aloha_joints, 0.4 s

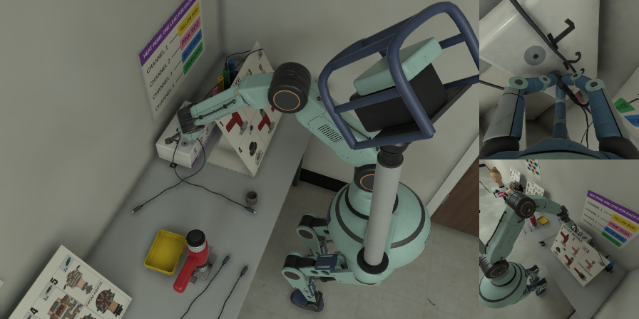R joints -9 33 88 -48 44 102, 602 -23 105, 31 -45 -84, 42 -73 55, 8, tips 0 -12 142, 9 8 145, -8 8 145. Torso joints 201. Base. Camera 53 814 1276, 23 -54 -81, -92 -39 0
[-0.162, 0.574, 1.532, -0.837, 0.769, 1.781, 0.06, 0.000, -0.012, 0.142, 0.009, 0.008, 0.145, -0.008, 0.008, 0.145, 0.201, 0.000, 0.000, 0.000]

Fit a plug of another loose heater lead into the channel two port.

[-0.156, 0.603, 1.519, -0.846, 0.761, 1.789, 0.11, 0.000, 0.005, 0.132, -0.020, -0.012, 0.119, 0.020, -0.012, 0.119, 0.200, 0.000, 0.000, 0.000]
